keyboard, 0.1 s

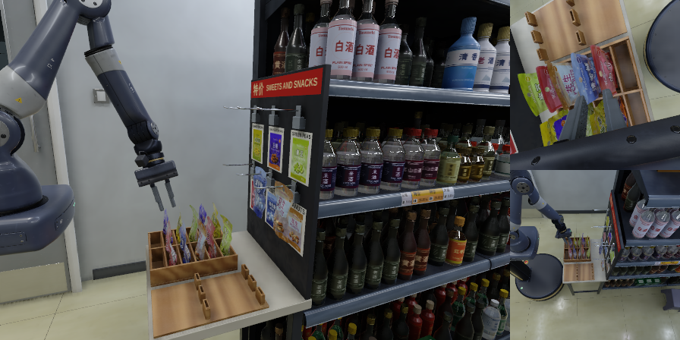R -249 286 757, 33 93 -17, -90 25 -37, 23. Camera 1203, 1 22 98, 100 -3 0

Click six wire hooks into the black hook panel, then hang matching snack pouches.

> d1 f5
